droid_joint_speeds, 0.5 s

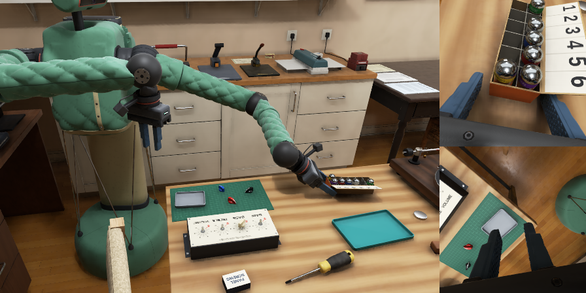R joints 100 -5 -86 85 -81 94 -60, 631 350 248, 0 -1 -100, -48 -88 1, 29. L joints -22 66 24 102 15 -91 86, 540 935 17, 5 80 -60, 100 -6 0, 74. Torso joints 582. Camera 1414 499 677, -87 5 -49, 5 100 0

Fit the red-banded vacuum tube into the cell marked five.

[0.00, 0.00, 0.00, 0.00, 0.00, 0.00, 0.00, 0.74, 0.00, 0.00, 0.05, 0.17, 0.01, -0.18, -0.01, 0.33, 0.000]
